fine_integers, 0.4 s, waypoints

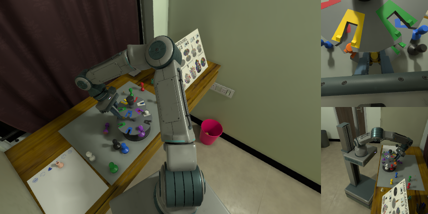R 488 38 116, -37 -35 -86, -69 72 0, 20. Base. Camera -10 110 697, 56 -34 -75, -52 -85 0
48779,3789,11564,9823,-24456,2660,2027,0,0,0

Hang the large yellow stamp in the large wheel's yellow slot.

48749,3795,11401,9863,-24527,2586,3027,-1,0,-2
